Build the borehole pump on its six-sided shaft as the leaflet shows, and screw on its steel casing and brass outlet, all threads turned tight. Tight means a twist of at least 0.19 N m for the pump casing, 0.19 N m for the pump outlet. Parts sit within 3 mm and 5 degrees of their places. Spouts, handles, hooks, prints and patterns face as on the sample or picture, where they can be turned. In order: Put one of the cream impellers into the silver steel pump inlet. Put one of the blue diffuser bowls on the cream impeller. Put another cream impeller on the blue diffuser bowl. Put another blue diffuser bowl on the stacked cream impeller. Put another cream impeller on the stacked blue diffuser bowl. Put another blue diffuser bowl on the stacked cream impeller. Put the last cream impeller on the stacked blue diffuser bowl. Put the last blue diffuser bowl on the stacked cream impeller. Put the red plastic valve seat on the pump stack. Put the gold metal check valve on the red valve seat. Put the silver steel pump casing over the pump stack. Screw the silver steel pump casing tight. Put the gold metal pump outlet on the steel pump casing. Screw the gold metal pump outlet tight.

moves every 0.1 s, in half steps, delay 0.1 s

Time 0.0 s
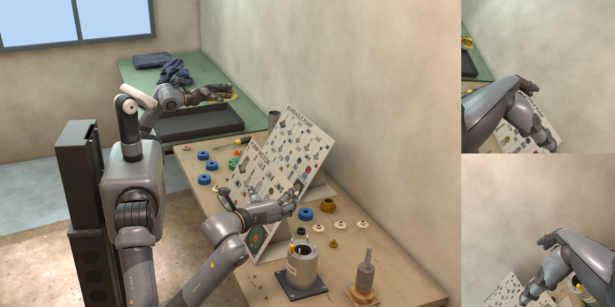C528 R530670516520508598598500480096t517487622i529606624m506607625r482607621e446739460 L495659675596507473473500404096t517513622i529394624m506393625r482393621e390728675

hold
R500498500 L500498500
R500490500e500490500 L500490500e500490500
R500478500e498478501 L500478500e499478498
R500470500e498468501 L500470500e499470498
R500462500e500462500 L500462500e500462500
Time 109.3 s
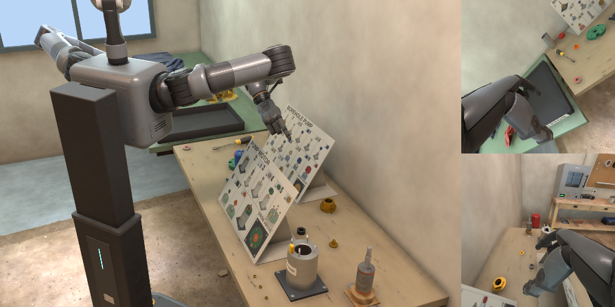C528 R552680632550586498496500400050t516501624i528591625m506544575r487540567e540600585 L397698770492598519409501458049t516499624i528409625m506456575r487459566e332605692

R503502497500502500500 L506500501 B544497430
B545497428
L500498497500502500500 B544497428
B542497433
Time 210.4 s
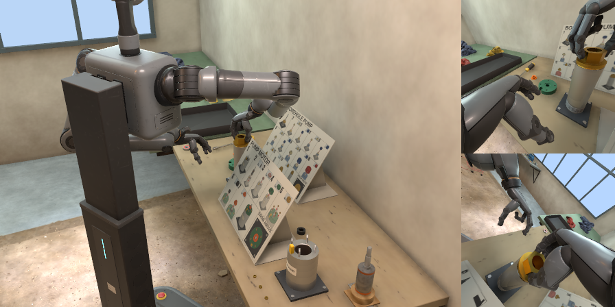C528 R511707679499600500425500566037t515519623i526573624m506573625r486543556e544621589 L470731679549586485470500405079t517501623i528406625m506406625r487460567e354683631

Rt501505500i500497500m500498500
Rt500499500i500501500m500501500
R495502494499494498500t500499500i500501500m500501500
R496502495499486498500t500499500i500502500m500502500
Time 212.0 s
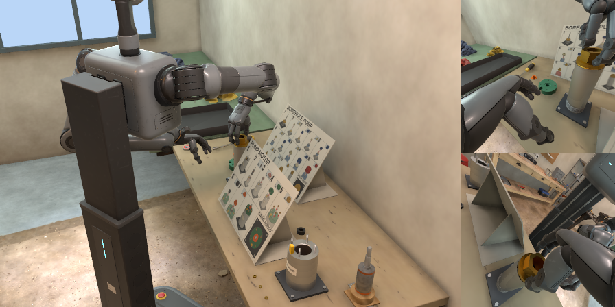C528 R510707678499600500449499414057t517510624i527583625m506584625r487540566e528625624 L470730679549586485470500405079t517501623i528406625m506406625r487460567e355683631

R500500500500422497500
R500498500500442497500
R500498500500464500500
R501500502500482500500
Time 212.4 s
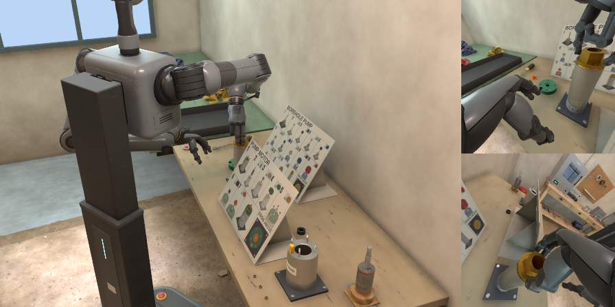C528 R510707679500600500502500400057t517510624i527583625m506584625r487540566e523619631 L470730679549586485470500405079t517501623i528406625m506406625r487460567e355683631

hold
R500500500
R499500498500500500500
hold
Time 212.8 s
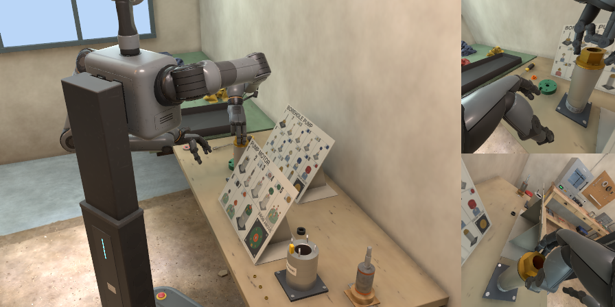C528 R510707679500600500505500400057t517510624i527583625m506584625r487540566e522619631 L470730679549586485470500405079t517501623i528406625m506406625r487460567e355683631

hold
hold
R500498500t500506500i499495500m500494500
Rt500511500i499489500m500489500
R500498500500502500500t500503500i500496500m500495500
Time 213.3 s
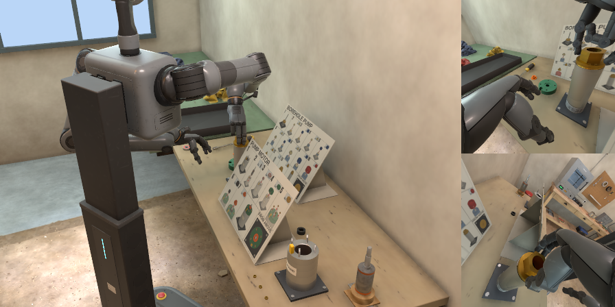C528 R510707678500600500505500400051t517513624i527580625m506580625r487540566e523619631 L470730679549586485470500405079t517501623i528406625m506406625r487460567e354683631

R500500500500504500500t500506499i500498499m500498499r500500499
R500500500500514500500t501512498i500496499m500495498r500500497
R500500500500528500500t502520496i499491498m500491497
R502500499500556500500i499492499r500500497
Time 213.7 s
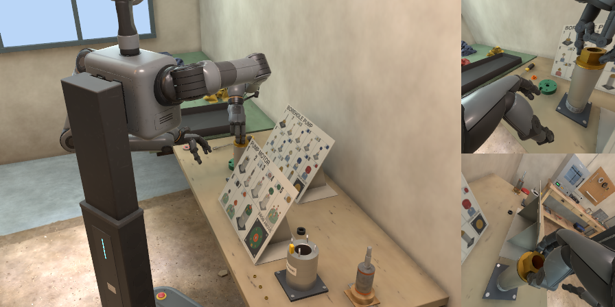C528 R509707679500600500497500400039t516519623i526575624m506575624r487540564e523619631 L470730679549586485470500405079t517501623i528406625m506406625r487460567e354683631

R502500496502584499500t502519496i499491499m500492498r500500497
R502500496502596499500i499490499r500500497
R502500496500596500500t503519496i499491499m500493499r500500497
R501500494500596500500r500500497
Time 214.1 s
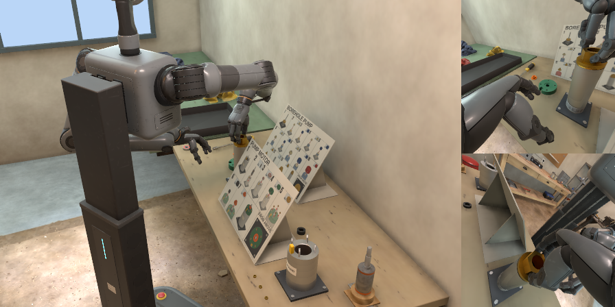C528 R510707679500600500440500420037t515520623i526574624m506573623r487540561e527624625 L470731679549586485470500405079t517501623i528406625m506406625r487460567e354683631

R501502494500598500500
R501502494500598500500
R501502494500598500500t505520496r500501499
R501502494500598500500
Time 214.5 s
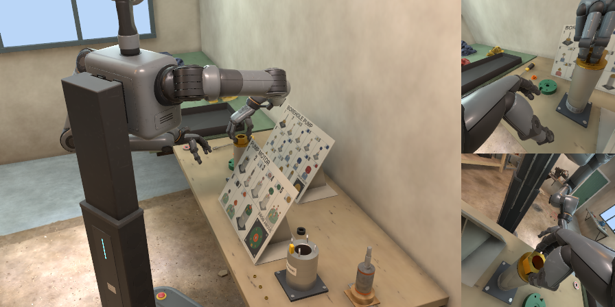C528 R510707679501600500402500481037t514519623i526573624m506573624r487540558e536626611 L470731679549586485470500405079t517501623i528406625m506406625r487460567e354683631

R499502493500598500500
R499502493500598500500t506520496r500501499
R498502494500592500500
R498500494501556502500
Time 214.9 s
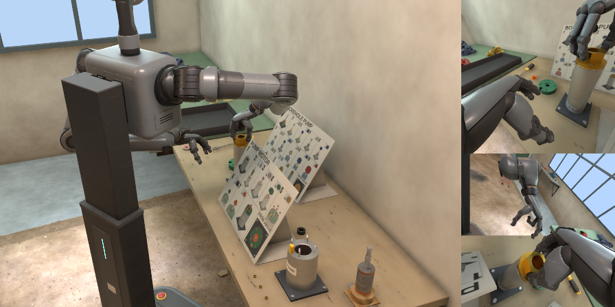C528 R511707679500600499419500558037t515520623i526574625m506573624r487542557e543622590 L470731679549586485470500405079t517501623i528406625m506406625r487460567e355683631

R498500494501518502500
R496500495500504500500
hold
hold
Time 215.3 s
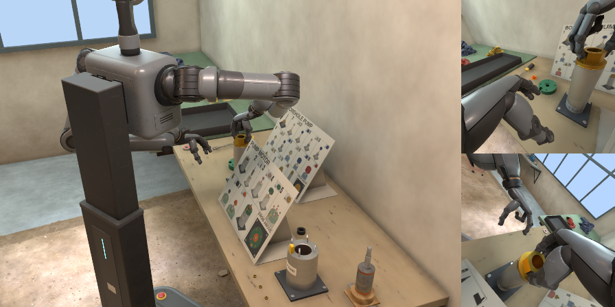C528 R511707679500600500424499565037t516520623i526574625m506573624r487542557e544622588 L470731679549586485470500405079t517501623i528406625m506406625r487460567e355683631

R499498498500500500500
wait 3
R499500498
hold
hold
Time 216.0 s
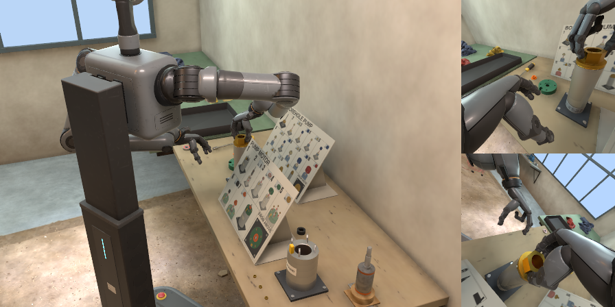C528 R511707679499600501424499565037t517520623i526575625m506573624r487542557e544622588 L470730679549586485470500405079t517501623i528406625m506406625r487460567e355683631

hold
Rt503518496r500501499
R497500497t502509498i500495499m500497499r500501500
R493500495499498498500t500499500i500501500m500501500r500499500
R493502495499494498500r500499501
R493502495499488498500t500499500i500502500m500502500
R496500495500472500500t501499500i500502500m500502500
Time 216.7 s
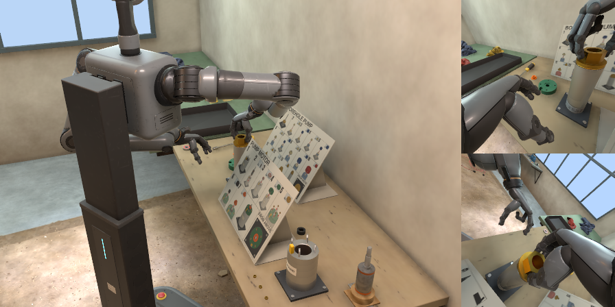C528 R511707679500600500423500564041t516518623i526576625m506575624r487542557e544622589 L470731679549586485470500405079t517501623i528406625m506406625r487460567e355683631

R497500497498452501500t501498500i500504500m500503500
R499502498498428501500t501492500i501507500m500508500r500499504
R498500501500412500500t500492500r500499505
R500500503500406500500t500495500m500504500r500499506
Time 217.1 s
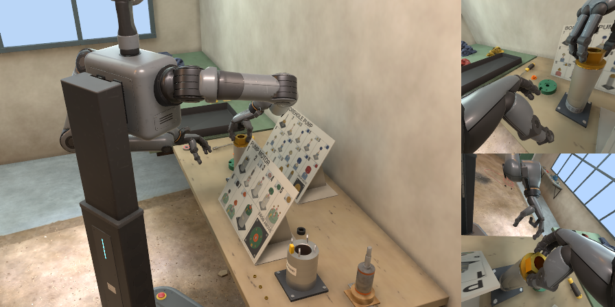C528 R510708678500600500403500525053t517513623i527582625m506582624r487541560e541626599 L470730678549586485470500405079t517501623i528406625m506406625r487460567e355683631

R500498503500404500500i500501500r500500505
R498498501499404498500r500500504
R498498501499404498500
R500498500500402500500
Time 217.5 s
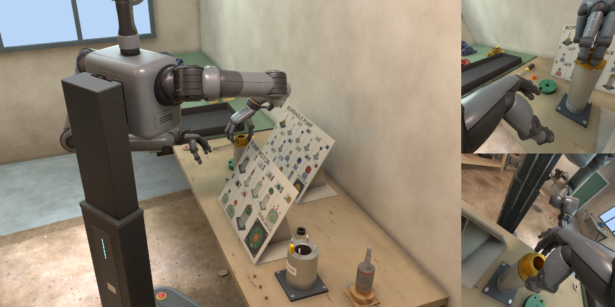C528 R510707679499600500407500462058t517509623i527584625m506584624r487540565e535627612 L470731679549586485470500405079t517501623i528406625m506406625r487460567e355683631

R500500500500404500500
R501500502500404497500
R501498502500406497500
R500498500499424498500
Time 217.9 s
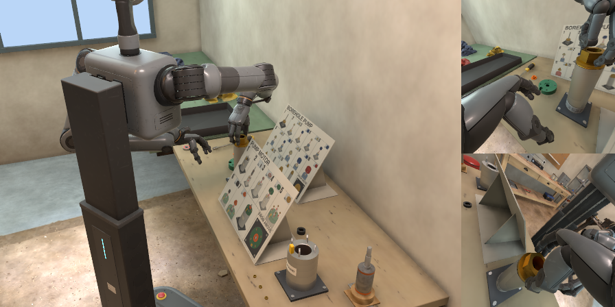C528 R510708679499600500457500410058t517509623i527584625m506584624r487540566e527625626 L470731679549586485470500405079t517501623i528406625m506406625r487460567e355683631

R500500500499444498500
R500500500500466500500
R502500499500482500500
hold
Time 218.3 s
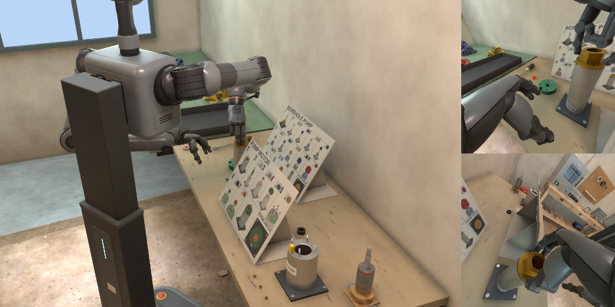C528 R510707678500600500500500400058t517509623i527584625m506584624r487540566e523622630 L470730679549586485470500405079t517501623i528406625m506406625r487460567e355683631

R501500502502498499500
hold
R500500500500500500500
Rt500503500i500497500m500497500
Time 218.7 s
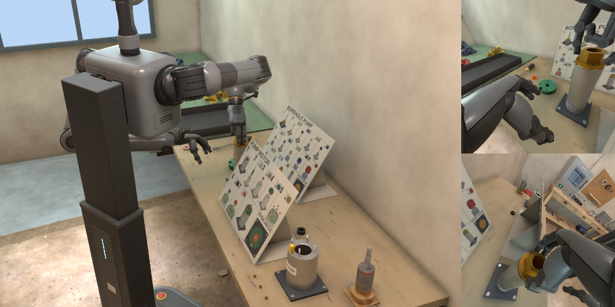C528 R510707679500600500504500400058t517509623i527584625m506584624r487540566e523621630 L470730679549586485470500405079t517501623i528406625m506406625r487460567e355683631

R498500501t500509500i499492500m500492500
R500498503500502500500t500512500i499488500m500488500
Rt500505500i500498500m500498500
R500500500500504500500t501509499i500497499m500497499r500500498
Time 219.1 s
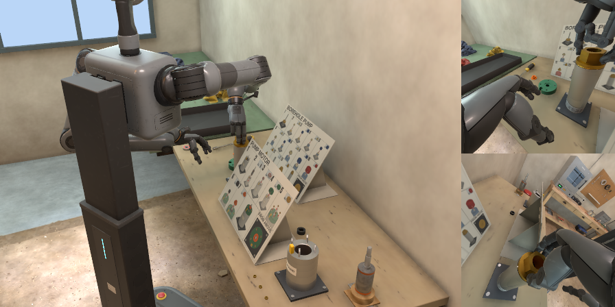C528 R510707679500600500503500400042t517518624i526575625m506576625r487540566e523621630 L470730679549586485470500405079t517501623i528406625m506406625r487460567e354683631

R500500500500514500500t501516497i500494499m500493498r500500497
R500500500500528500500t501517497i499492499m500491498
R500500500500556500500t502518496i499490498m500489497r500500497e512512483
R500500497500584500500t502518496m500488497r500500497
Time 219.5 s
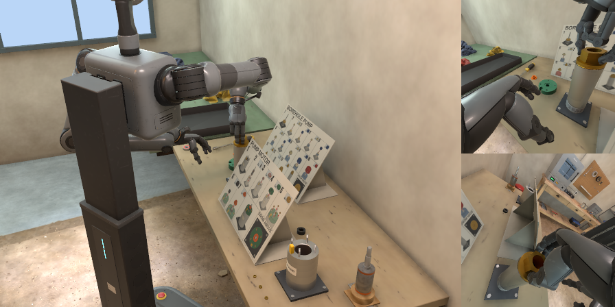C528 R510707679500600500486500401039t516520623i526575624m506576624r487540563e524622630 L470731679549586485470500405079t517501623i528406625m506406625r487460567e354683631

R500500497500596500500i499490498
R500500497500598500500t503519496i499491499m500490498r500500497
R500500497500598500500t503520496
R497502497500598500500
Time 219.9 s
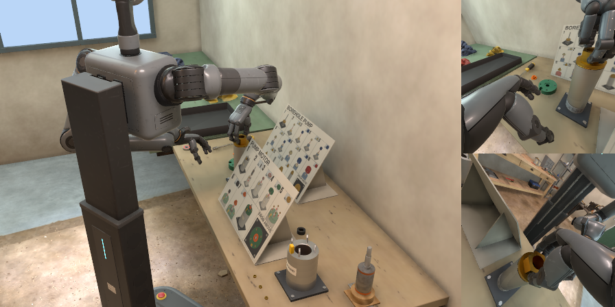C528 R510707679500600500418500442039t516519623i526574624m506575624r487541559e532627618 L470731679549586485470500405079t517501623i528406625m506406625r487460567e354683631

R497502497500596500500r500501498e540500423
R499502496500598500500
R499502496502598499500
R498502494502598499500r500501499
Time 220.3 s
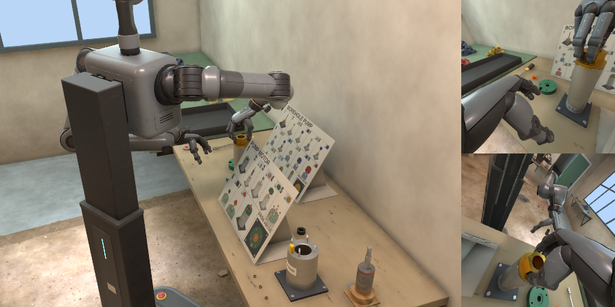C528 R510707679501600500401501513039t515519623i526573625m506575624r487541557e540626601 L470731679549586485470500405079t517501623i528406625m506406625r487460567e355683631

R498502494500598500500
R497502497501590502500
R496500495501556502500
R496500495
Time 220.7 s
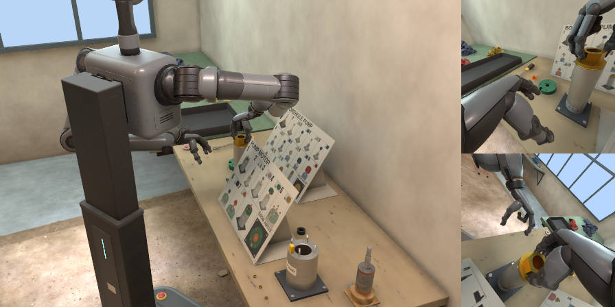C528 R511707679500600500425500566039t515519623i526574625m506575625r486542557e543623589 L470730679549586485470500405079t517501623i528406625m506406625r487460567e355683631

Rt506520496r500501500
hold
Rt504515497i499493499m500492498
Rt500505499i500498499m500497499r500499500
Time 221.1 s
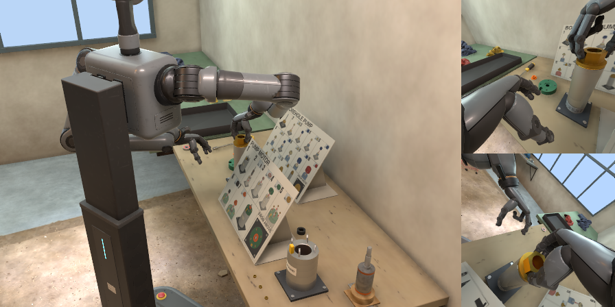C528 R511707679499600500427499569039t516519623i526574625m506575625r486543557e544622587 L470731679549586485470500405079t517501623i528406625m506406625r487460567e355683631

Rt499500500i500501500m500501500
R496502495500494497500t499499500i500501500m500501500
R496500495500486497500t500499500i500502500m500502500
R497500497500470500500t500498500i500502500m500502500
R500500500500452500500t500494500i500505500m500505500r500500502
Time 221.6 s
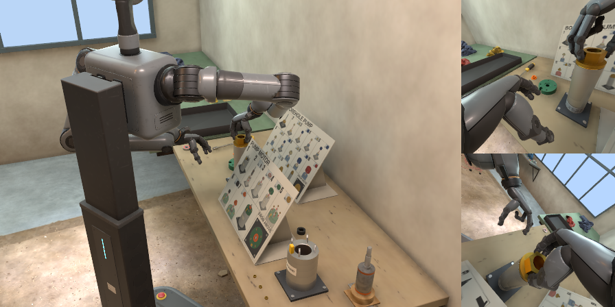C528 R510707679500600500424500565043t515517623i526576625m506578625r487542557e544622588 L470730679549586485470500405079t517501623i528406625m506406625r487460567e355683631

R498502501500428500500t501492500i501507500m500506500r500499505
R498502501500408500500t501494500m500504500r500499505e481512578
R497500503500400500500t501497500r500499506
R498498504499398498500r500499505
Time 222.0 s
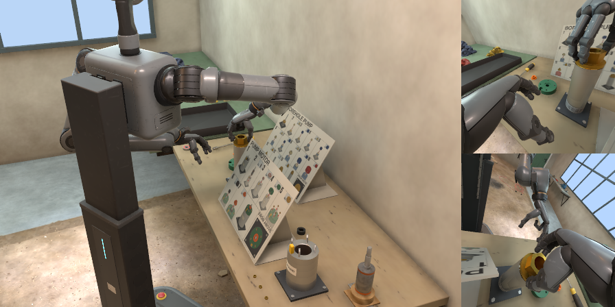C528 R510708678500600500402500519056t516510624i527583625m506583625r487541561e541626598 L470730678549586485470500405079t517501623i528406625m506406625r487460567e355683631

R498500501499398498500t501500500
R500498500499398498500r500500502
R500498500499398498500
R501498502499398498500
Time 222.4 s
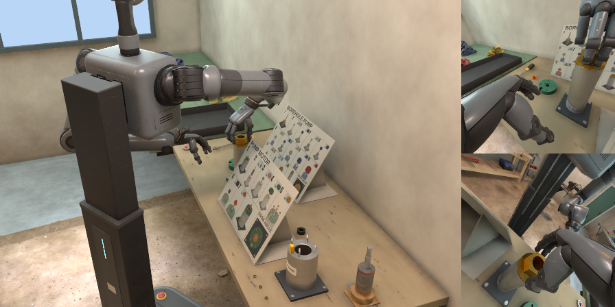C528 R510708679500600501417500445058t517510623i527584625m506583625r487540566e533627617 L470730679549586485470500405079t517501623i528406625m506406625r487460567e355683631

R501500502499398498500
R501500502499398498500
R500500500500398500500
R500498500500398500500
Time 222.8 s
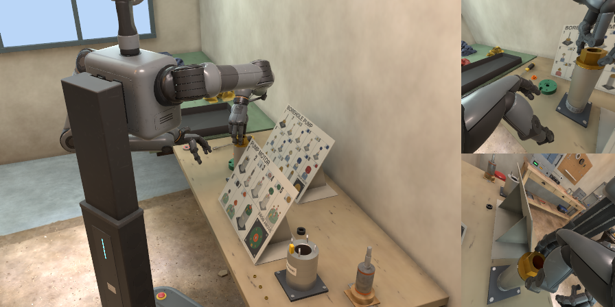C528 R510708679499600500488500401058t517510623i527584625m506583625r487540566e524622630 L470731679549586485470500405079t517501623i528406625m506406625r487460567e355683631

R500498500502400499500
R499500498500400500500
R499500498500398500500
R500498500500400500500e500448500
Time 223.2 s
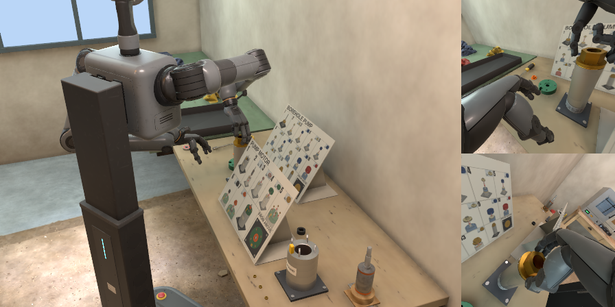C528 R510708679499600500561500421058t517510623i527584625m506583625r487540566e523612632 L470730679549586485470500405079t517501623i528406625m506406625r487460567e354683631

R500498500500400500500
R497500500500400500500
R499500498500400500500
R500498500501404502500
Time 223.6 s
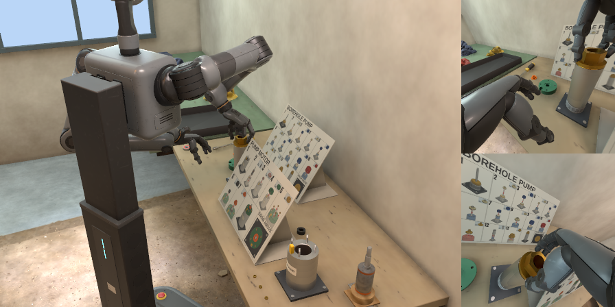C528 R510708679500600500599500487058t517510623i527584625m506583625r487540566e524601629 L470730679549586485470500405079t517501623i528406625m506406625r487460567e354683631

R500498500501424502500
R499500498500444500500
R500500500500466500500
R498500501500484500500
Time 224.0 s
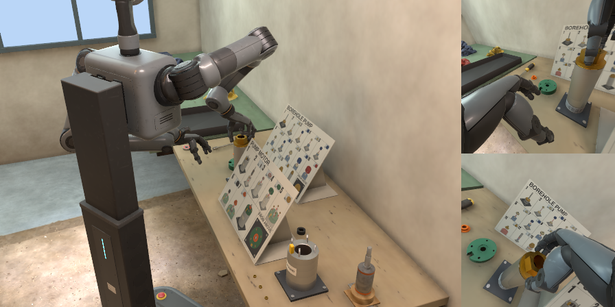C528 R510708679500600500592500540058t517510623i527584625m506583625r487540566e527595624 L470730678549586485470500405079t517501623i528406625m506406625r487460567e355683631

R500500500500494500500
hold
hold
R502500499500502500500t500503500i500497500m500497500
